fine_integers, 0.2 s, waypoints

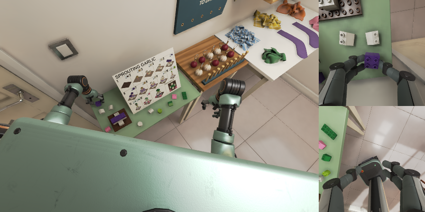R 441 -215 914, 0 0 -100, -41 -91 0, 47, tips 0 -33 145, 12 32 146, -12 31 146. L 424 506 791, 0 0 -100, -54 84 0, 25, tips 0 21 145, 12 -21 146, -12 -22 146. Base. Camera 114 13 1561, 42 8 -90, 19 -98 0
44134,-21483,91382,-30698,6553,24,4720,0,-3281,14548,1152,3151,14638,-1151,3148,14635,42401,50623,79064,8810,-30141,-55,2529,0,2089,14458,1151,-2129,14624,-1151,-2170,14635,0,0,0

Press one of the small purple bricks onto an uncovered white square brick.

44113,-21499,91386,-30687,6551,19,4793,0,-3353,14561,1152,3185,14644,-1152,3223,14616,42266,46974,81912,9561,-29896,31,1033,0,90,13708,1151,-431,14075,-1152,-573,14086,-1,3,-3
